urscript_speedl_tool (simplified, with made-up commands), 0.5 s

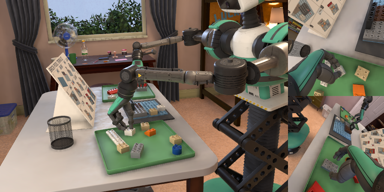R -35 409 1525, 1 100 0, 0 0 -100, 44, tips 15 17 124, 24 76 125, 7 76 125, -10 40 66, -21 40 59. L -83 424 950, 30 95 -9, 87 -31 -40, 12, tips 15 -31 124, 23 -58 125, 7 -59 124, -10 -43 56, -22 -42 51. Base. Camera 459, -1 30 95, 100 4 0

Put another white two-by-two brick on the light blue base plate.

right: speedl(in_tool([0.000, 0.000, 0.000, 0.00, 0.00, 0.00]), a=5)
right: rq_move(138)
right: set_thumb([0.000, 0.000, 0.000])
right: set_index([0.000, 0.000, 0.000])
right: set_middle([0.000, 0.000, 0.000])
right: set_ring([0.000, 0.000, 0.000])
right: set_little([0.000, 0.000, 0.000])
left: speedl(in_tool([0.000, 0.000, -0.001, 0.00, 0.00, 0.00]), a=5)
left: rq_move(138)
left: set_thumb([-0.006, 0.079, 0.023])
left: set_index([0.004, -0.053, 0.010])
left: set_middle([0.002, -0.049, 0.012])
left: set_ring([0.000, 0.006, 0.016])
left: set_little([0.000, 0.003, 0.010])
set_base([0.000, 0.000, 0.000])
